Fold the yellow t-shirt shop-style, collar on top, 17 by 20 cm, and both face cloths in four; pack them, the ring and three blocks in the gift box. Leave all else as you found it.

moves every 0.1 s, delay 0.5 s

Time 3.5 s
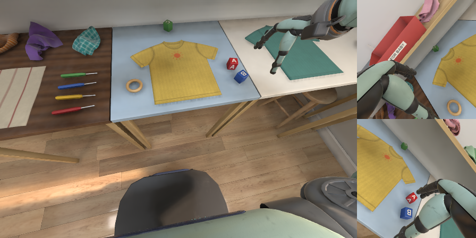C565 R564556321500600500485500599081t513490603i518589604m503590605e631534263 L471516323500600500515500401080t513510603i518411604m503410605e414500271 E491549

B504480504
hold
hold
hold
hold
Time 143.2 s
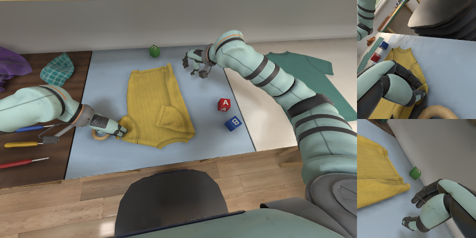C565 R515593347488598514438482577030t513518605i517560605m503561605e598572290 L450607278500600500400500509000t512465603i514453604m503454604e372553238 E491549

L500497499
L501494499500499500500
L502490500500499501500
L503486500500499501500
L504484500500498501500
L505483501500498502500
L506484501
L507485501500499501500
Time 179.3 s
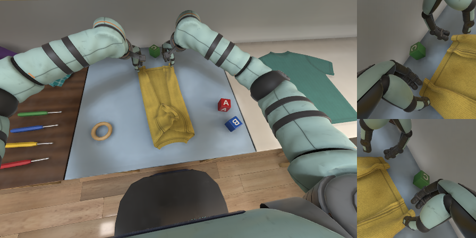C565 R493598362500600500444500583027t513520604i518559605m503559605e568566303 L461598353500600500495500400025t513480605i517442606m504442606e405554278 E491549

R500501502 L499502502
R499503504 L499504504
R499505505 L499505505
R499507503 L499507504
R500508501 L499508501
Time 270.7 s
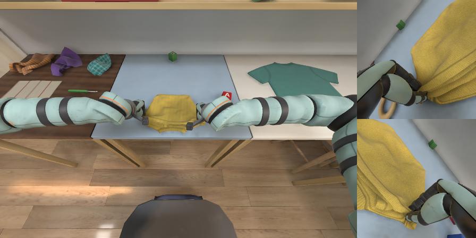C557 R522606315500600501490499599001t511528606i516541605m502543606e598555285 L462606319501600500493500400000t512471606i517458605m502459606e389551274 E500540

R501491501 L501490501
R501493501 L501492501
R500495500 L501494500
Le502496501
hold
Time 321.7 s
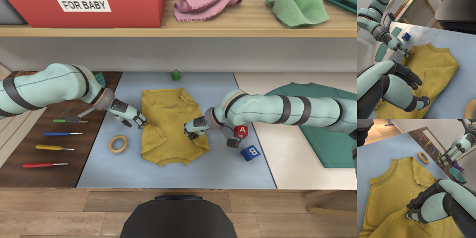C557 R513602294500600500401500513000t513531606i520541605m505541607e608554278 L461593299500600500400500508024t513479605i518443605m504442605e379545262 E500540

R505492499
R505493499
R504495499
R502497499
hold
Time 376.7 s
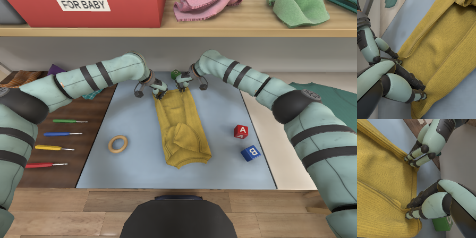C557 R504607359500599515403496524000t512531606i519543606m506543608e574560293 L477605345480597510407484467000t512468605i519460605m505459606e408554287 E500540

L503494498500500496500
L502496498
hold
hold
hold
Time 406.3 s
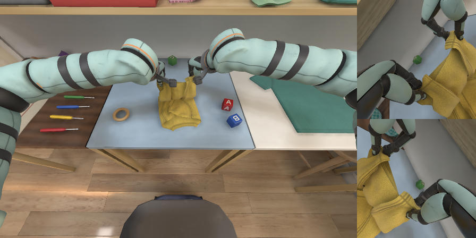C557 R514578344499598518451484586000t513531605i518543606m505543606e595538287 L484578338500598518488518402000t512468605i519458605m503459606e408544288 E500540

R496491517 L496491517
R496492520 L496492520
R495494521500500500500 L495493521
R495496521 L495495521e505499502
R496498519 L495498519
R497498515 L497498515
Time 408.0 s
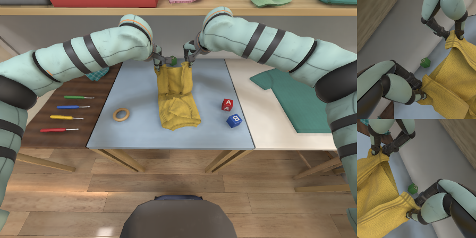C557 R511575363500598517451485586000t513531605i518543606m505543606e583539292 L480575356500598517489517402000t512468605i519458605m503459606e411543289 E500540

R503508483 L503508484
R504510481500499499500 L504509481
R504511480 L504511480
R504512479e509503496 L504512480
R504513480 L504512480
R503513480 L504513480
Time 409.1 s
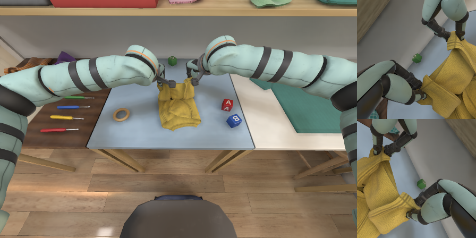C557 R514585349500598518451485586000t513531605i518543606m505543606e592542289 L483584342500598518489518402000t512468605i519458605m503459606e409547288 E500540

R503514482 L503513482
R503512484 L503511484
R503509488 L503509487
R502506491 L502506491
L500502495
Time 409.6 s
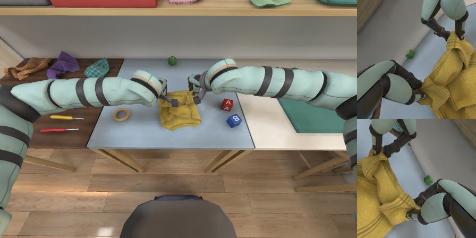C557 R516594338500598518451485586000t513532605i518543606m505543606e598547286 L485594332500598517488517402000t512468605i519458605m503459606e408553287 E500540

hold
hold
hold
R500500496 L501500497
R500501494499500500500 L501501495
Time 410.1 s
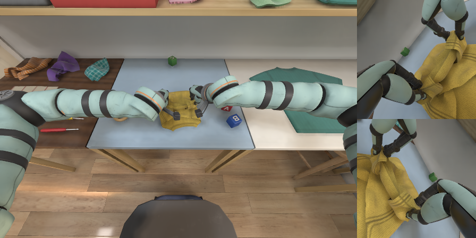C557 R517599332500598518451485586000t513532605i518543606m505543606e600550284 L486599326500599517488517402000t512468605i519458605m503459606e408556287 E500540

R500502492 L501502492499500500500
R500503490498500500500 L501503489
R501504488 L501504488498500501500
R502504487498501500500 L501504487e503500502
R502503487497501500500 L502503487498499500500
R502502488497500500500 L502502489497499500500
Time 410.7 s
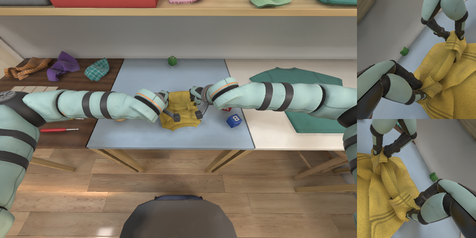C557 R517600331500599517451486586000t513531605i518543606m505543606e600551284 L486600325500599517488517402000t512468605i519458605m503459606e408557287 E500540

R502501492498500500500e501497499 L502501491497500500500
R501501494498500500500 L501501493
R500499496 L500500496499500500500
L500499498
hold
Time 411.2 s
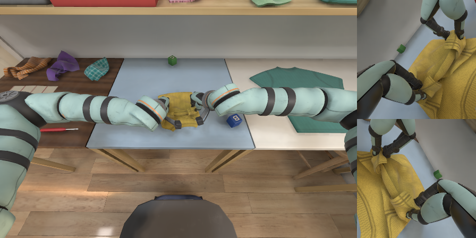C557 R518602324500599513451489587000t513531605i518543606m505543606e602551283 L487602318500599513489513401000t512468605i519458605m503459606e410557288 E500540

hold
Rt503526488i498483492m499492495 Lt503474488i497515493m501508495
Rt501512495i499498499m499502498 Lt502489495i499503498m501497498
Rt500495499i500510500m499513500 Lt501506499i500489500m500486500
Rt500488500i500514500m500512500 Lt501512500i499484500m501485500
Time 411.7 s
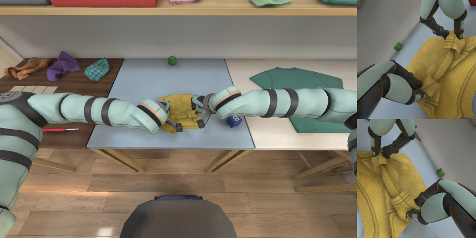C557 R518603323500599510451491587000t513531605i518543606m505543606e602550283 L487603316499599511489511401000t512468605i519458605m503459606e410557288 E500540

Rt500485500i500516499m500514500 Lt501515500i499483500m501484500
Rt500489500i500511499m500508500 Li499489500m501491500
Rt500496500i500504499m500504500 Lt500504500i499496500m501496500
hold
Rt500501500i500499500 Li500501500
hold
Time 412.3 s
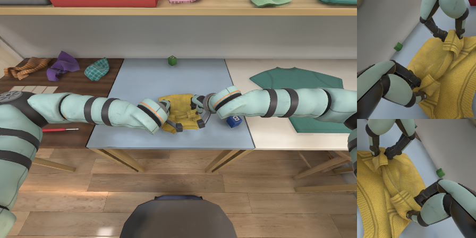C557 R518603323500599510451491587009t512529604i518550606m504552605e602550283 L487603316499599511489511401008t513471604i519450605m502449605e410557288 E500540

hold
Ri500499500
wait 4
R499499499t500494500i500507500m500507500 L500499500499500500500t500506500i500495500m500494500
R499499499499500500500t500488500i500512500m500512500 L500499501t500511500i500489500m500489500
R499500499497500500500 L500499502498500500500t500511500i500489500m500489500
R499500499497499500500 L500499503496500499500
R499500499497499500500 L500500503496501499500
R500501498496500500500 L500501502496501500500
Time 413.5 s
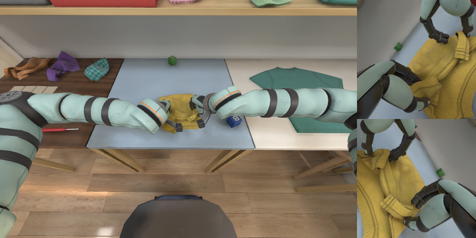C557 R518603323500599510451491587026t512520604i518558605m504559605e602550283 L487603316499599510489510401027t513480604i518441605m503441605e410557288 E500540

R500501498496500500500 L500501500496500500500
R500501498497500500500 L500501499497500500500
R500500497498500500500
R500500498 L500500498499500500500
hold
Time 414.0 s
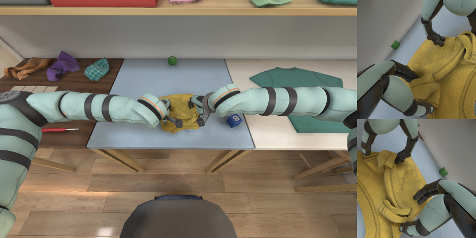C557 R518604322500600506451495587049t512508604i518570605m504570605e602550283 L488604318500600505488505401049t513491604i518430606m503430605e410557288 E500540

hold
hold
hold
R500498498499500500500 L500499497
R500498496 L501499495
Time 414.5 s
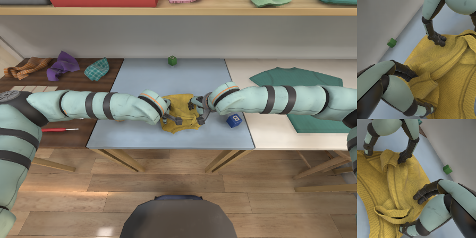C557 R518605322500600501451499587050t512508604i518570605m504571605e601550283 L488605318500600500488500401049t513492604i518430606m503429605e410557288 E500540

R501498495 L501498492
R501499493 L502498489
R501499491 L502498487
R502498490500501500500 L502498487
R502498490 L503499487
R502498489 L503499487
R502498487 L502498486499499500500
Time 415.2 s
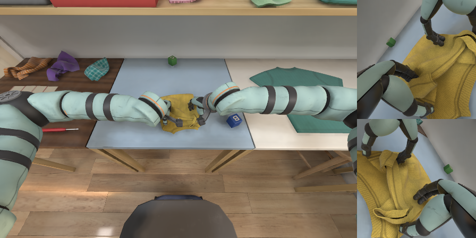C557 R518605320500600500451500587050t512508604i518570605m504571605e602550283 L488605315500600500488500401050t513492604i518429606m503429605e410557288 E500540

R502498486 L502497486
R502497486 L503497487
R502497487 L502497487
R502496488 L502496488
R502496489 L502496489
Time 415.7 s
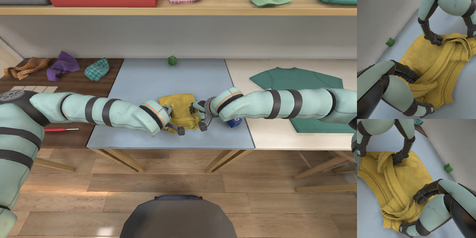C557 R519605315500600500451500587050t512508604i518570605m504571605e604549281 L489605309500600500488500401050t513492604i518429606m503429605e412557289 E500540

R501496491 L501496491
R501497493 L501497493
hold
hold
L500498499
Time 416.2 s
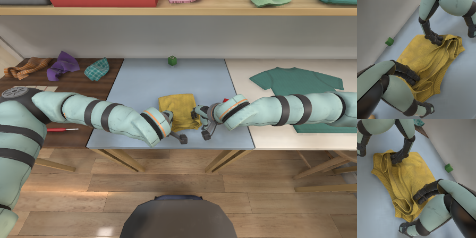C557 R521604308500600500451500587050t512508604i518570605m504571605e606549280 L491604302500600500489500401050t513492604i518429606m503429605e414555290 E500540

hold
hold
hold
R499498499
hold
R499499499
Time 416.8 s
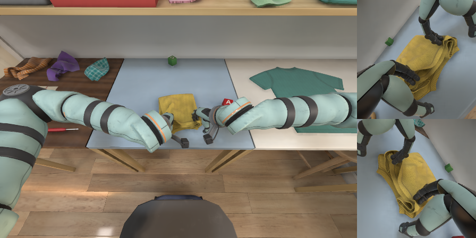C557 R521603306500600500451500587050t512508604i518570605m504571605e606548280 L491603300500600500489500401050t513492604i518429606m503429605e415555290 E500540

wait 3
R500495498t500506500i500494500m500495500 L500495498t500494500i500505500m500505500
R501492498 L500492497
R501489499t500506500 L499489497m500505500
R501487499t500505500i500495500m500495500 L499488497500501500500t500496500i500505500m500505500
R500488499500499500500m500495500 L499488499t499500500i500501500m500501500
R500490501i500498500m500499500 L498490501t500493499i500505499m500503499
R499491506t501511498i500493499m500497499 L497492506t500499500i500502500m500502500
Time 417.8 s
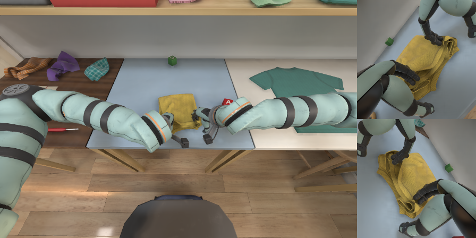C557 R521603306500600500451500587049t512509604i518569605m504570605e606548280 L491603300500600500489500401048t513491604i518430606m503430605e415554290 E500540

R498493509t500501500i500500501m500500501 L497493510t500496500i500504500
R497496509t501507499i500495500m500496500 L498495509501500500500t501489498i500509499m500505499
R498497507t500496501i500503501m500500501 L499497506t500497500i500502500m500501500
R499498504i500502500 L499498503t500502500i500498500
Rm500501500
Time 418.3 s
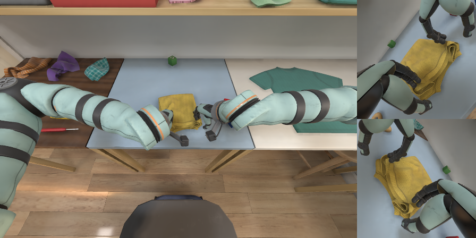C557 R521597307500600500451500587034t513516604i518562605m504563605e607544279 L490597300500600500488500401034t513484604i518437605m503436605e414550290 E500540

hold
L500499499
hold
R500501499502500500500 L500501500501500500500
R500504499503500500500 L499504501502500500500
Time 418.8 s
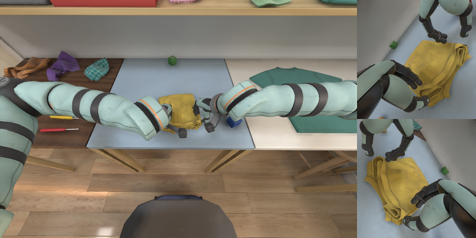C557 R521596311500600499451500587030t513518604i518561606m504561606e606543280 L490596304500600500488500401027t513480604i518440605m503439605e412549290 E500540

R500508499505500500500 L499508501504500500500
R499511499506501500500 L499511502506500500500
R500513499506501500500 L500513501506499500500
R500514499505500500500 L500514500505499500500
R500514498e498510500 L500514499
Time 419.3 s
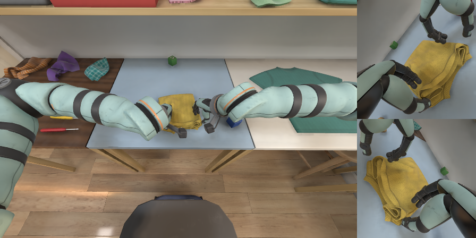C557 R521597311500600501451499587032t513517604i518562605m504562605e606544280 L490597305500600501488501401031t513483604i518439605m503439605e412550290 E500540

R499512498 L499513499
R499509499 L499510498
R500506500 L500506499
R500503499
R500500499 L500500499
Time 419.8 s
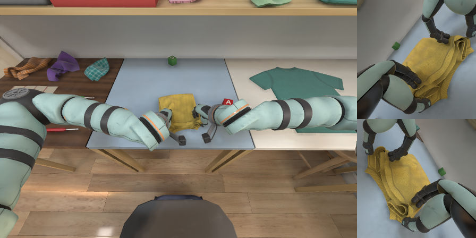C557 R521605311500599510451491587032t513517604i518562605m504562605e606551280 L489605306500599510489510401031t513483604i518439605m503439605e413558289 E500540

hold
Lm500499500
hold
hold
L500499499
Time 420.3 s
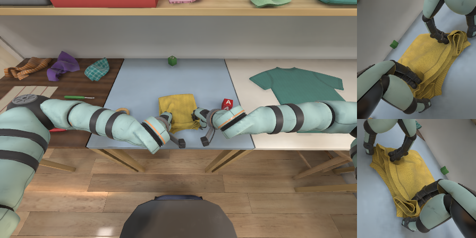C557 R521609311500599510451491587032t513517604i518562605m504562605e606554280 L489609306500599510489510401031t513483604i518439605m503439605e413561289 E500540

R500500499 L500500499
hold
hold
L500500499
hold
R500500499
L500500499m500499501
hold
R499500500
hold
R500500499m499500500
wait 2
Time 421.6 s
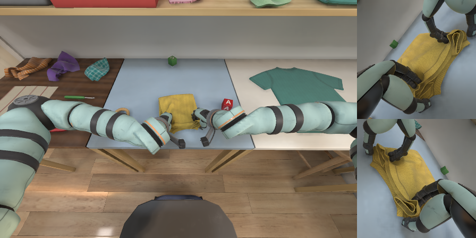C557 R521609312500599511451490587032t513517604i518561605m503562605e606554280 L489609307500599511489511401032t513483604i518438605m503438605e413561289 E500540

R500500499501500499500 L500501499
R500501499502500499500m500501500 L500501499501501500500i501500500
R500501499502500500500 L500501499502501500500
R500501499503500500500 L500501499502500500500
R500501499504500500500m501500501 L500501499502500500500
R500502499504500500500 L500501499502500500500
L500501499502500500500
R500502499501500499500 L500502499i499500500
hold
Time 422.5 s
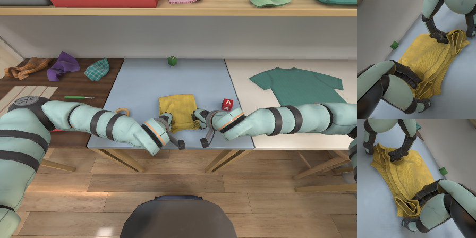C557 R521609312500599514451488586032t513517604i518562605m503562605e606556280 L489609307500599513488513402032t513483604i518438605m503438605e413562289 E500540

R500502500501500500500 Lt500501501
hold
Rt500499500m500500499
hold
hold
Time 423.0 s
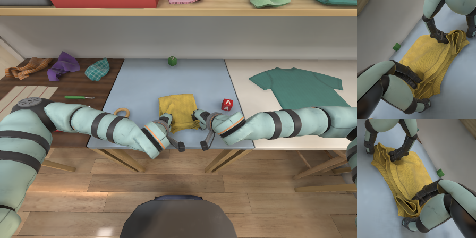C557 R521609312500598519451484586032t513518604i518562605m504562606e606557280 L489610307500599516488516402031t513482604i518438605m503438605e413563289 E500540

Rt499499501 Lt500502500
L500501500m501500500
R500501500
Lt500502500
hold
R500501500 Li500501501
hold
Lm499500501
Rt499499500 Li501500500
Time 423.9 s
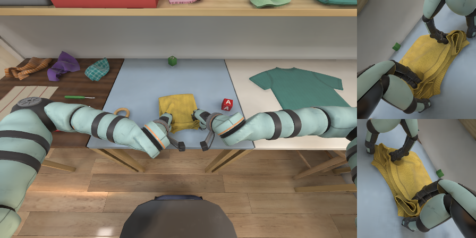C557 R521609312500598519451483586032t513517605i518562605m504562605e606557280 L490609307500599516488516402032t512483604i517439606m504438605e413563289 E500540

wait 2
Lt501502501
Rt500505500i500495500m500496501 Lt500496500i500508499m500506499
Rt500506500
Ri500495500m500495500 Lt500495500m500506500
Rt500506500i500494500m500494500 Lt500495500i500506500m500505500
Rt500505500i500494500m500494500 Lt500496500m500505500
Rt500505500i500494500m500494500 Lt500495500i500505500m500505500
Rt500505499i500493499m500494499 Lt500495500i499507500m500505500
Rt500506499i500492499m500494499 Lt500495500m500505500
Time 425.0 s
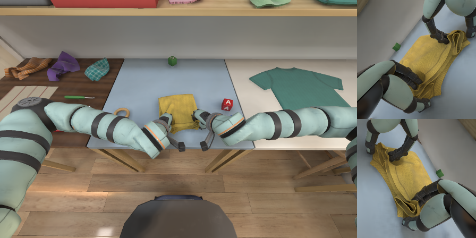C557 R521609312500598519451483585026t513521605i518559606m504559606e606557280 L490609307500599516488516402024t512481604i518444605m503443605e413563289 E500540

Rt500505500m500494500 Lt500495500i500507499m500506500
R500502499i500493500m500495500 Lt500495500i500509499m500506500
Rt500504500i500499499m500495499 Lt500494500m500506500
Rt500505500m500494499 Lt500494500i500507499m500501500
Rt500506499m500494499 Lt500493499i500507498m500500499
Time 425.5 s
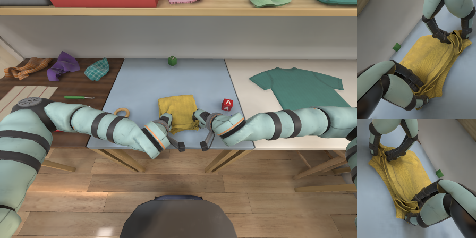C557 R521609312500598520451483585012t513528605i518553606m504552606e606557279 L490609307500599516488516402013t513475605i518450606m503448606e413563288 E500540

R500501499t500506500 Lt500492499
Rt500507499i500501500m500499499 L499501498t500490497i499506498m500505499
Rt500505499m500497498 Lt502480492i497513494m501508497
Rt501514495i499493498m500492497 Lt503470485i496520490m501512495
Rt502523489i499486495m501488495 Lt503468484i495521489m501512494
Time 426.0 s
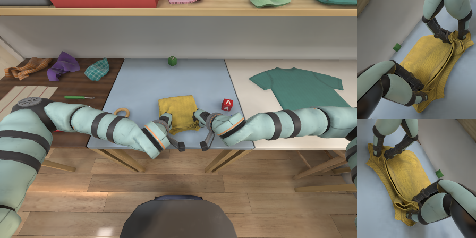C557 R521609312500598520451483585004t513532605i518550606m504547606e606557280 L490609307500599517488516402004t513471605i518456606m503452606e413563289 E500540

Rt503529484i499481492m501486493 Li494518490
Li495520490m500510496
L500502499
Ri496484493m503489495
L499501499
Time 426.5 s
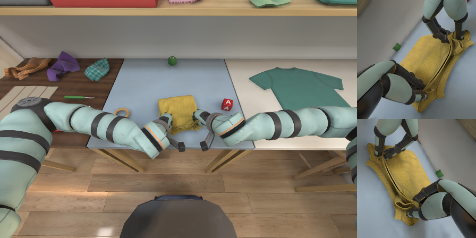C557 R520609312500598520451483585001t513536605i518550605m503547606e606557279 L489609307500599516488516402000t512468605i521459605m504454605e413563288 E500540

R500502499t502527485 Lm500510495
hold
hold
hold
hold
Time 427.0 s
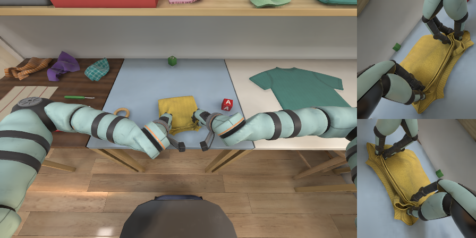C557 R520609312500598520451483585000t514537604i518549604m502542604e606557280 L490609307500599516488516402000t510467605i518459605m504455605e413563289 E500540

hold
hold
hold
L499502499
R500501499
L499501499
R500501500
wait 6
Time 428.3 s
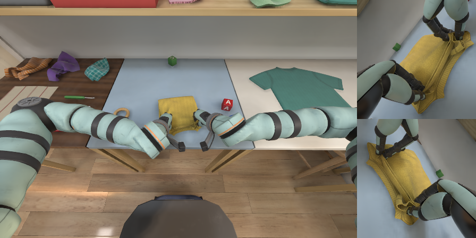C557 R521609312500598520451483585000t515537604i515549604m504541604e606557280 L489609307500599516488516402000t510467605i518459605m504455605e413563289 E500540

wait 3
R500501500 L499501500 B499500500
R500501502 L499501501 B498500500
R499501503 L499501503 B497500500
R499501504 L499502504 B495500500
R500501506 L499501506 B494499500
R500501507 L499501507 B493499500
R500501509 L499502508 B491500500
R499501510 L498501509 B490500500
R499501511 L498501510 B489499500
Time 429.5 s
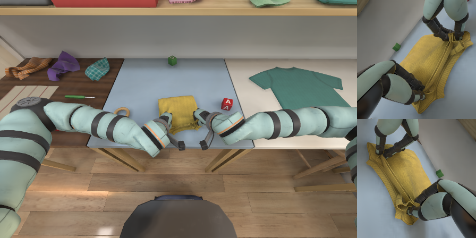C557 R520609313500598520451483585000t515537604i514549604m504541604e605557280 L489609308500599516488516402000t510467605i518459605m504455605e413562288 E500540

R499501512 L499502512 B488499500
R500501513 L499501513 B487500500
R499501513 L498501513 B486500500
R499501514 L498501514 B485499500
R499501515 L499501515 B485499500
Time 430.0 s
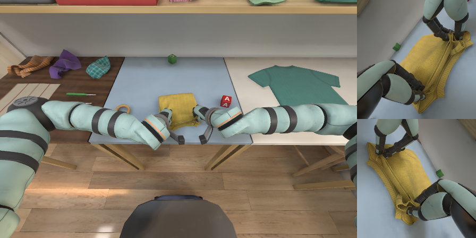C557 R520609318500598520451483585000t515537604i514549604m504541604e605557280 L489609313500599516488516402000t510467605i518459605m504455605e412562288 E500540

R499501515 L499501515 B484499500
R499501516 L498501516 B484499500
R499501516 L498501516e500497501 B484499500
R499501516 L498502516 B483499500
R499501516e493497505 L498501516 B483499500
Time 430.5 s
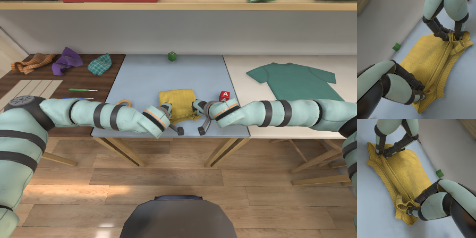C557 R520609326500598520451483585000t515537604i514549604m504541604e603556282 L489609321500599516488516402000t510467605i518459605m504455605e411561288 E500540

R499501516 L499501516 B484500500
R499501516 L499502516 B484500499
R499501515 L498501515 B484499499
R499501515 L498501514 B485499500
R500501514 L499501514 B485499500
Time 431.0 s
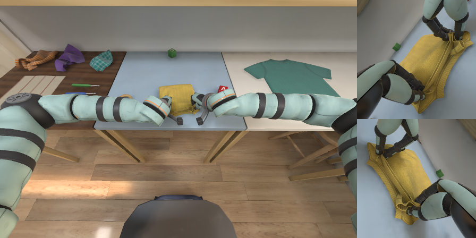C557 R519609335500598520451483585000t515537604i514549604m504541604e600555284 L488609330500599516488516402000t510467605i518459605m504455605e412559289 E500540

R500501513 L499501514 B486499500
R499501512 L499501512 B487499500
R499501512 L499502511 B488500500
R500501511 L499501510 B489500500
R500501510 L499501509 B490499500
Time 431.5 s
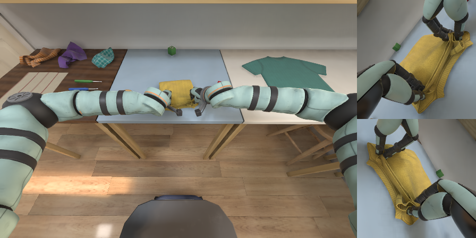C557 R519609343500598519451483585000t515537604i514549604m504541604e597555286 L488609338500599516488516402000t510467605i518459605m504455605e413559289 E500540

R499501508 L499501508 B491499500
R500501507 L499501507 B492500500
R500501506 L499501505 B494500500
R499501504 L499501504 B495500500
R500501503 L500502503 B496500500
